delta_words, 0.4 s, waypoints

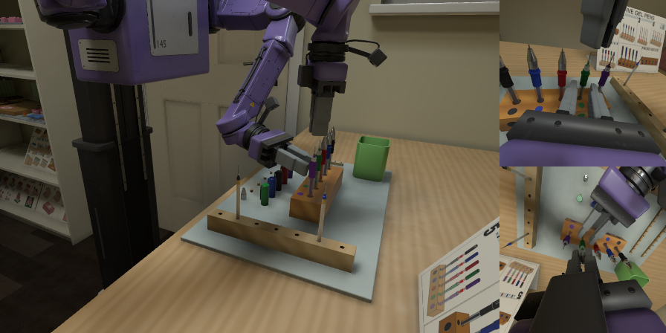R 136 155 593, -1 100 0, -8 0 100, 12. L 124 239 607, 74 21 -64, -66 0 -75, 24. Base. Camera 333, 1 37 93, 100 -2 0

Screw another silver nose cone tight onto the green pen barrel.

R right 5 down 1 near 3 ccw 1 tipright 1 close 12 L left 1 up 1 tipaway 0
